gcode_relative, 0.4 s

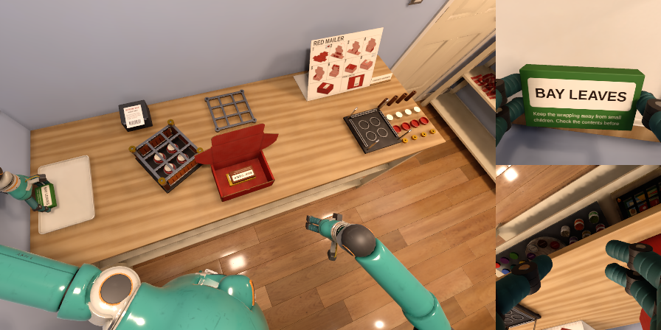R 423 -217 231, 31 8 -95, -26 97 0, 46, tips 0 -32 145, 12 32 147, -12 32 147. L 143 764 78, 1 1 -100, -67 -74 -1, 94, tips 0 58 146, 12 -53 147, -12 -53 147. Base. Camera 191 20 974, 40 8 -91, 38 -92 8

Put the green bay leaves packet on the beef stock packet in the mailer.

T1 G91 G1 X0.0 Y0.0 Z0.0 A0.0 B0.0 C0.0 S46.2
T2 G91 G1 X22.7 Y-57.6 Z67.3 A-0.1 B0.0 C-4.8 S79.3
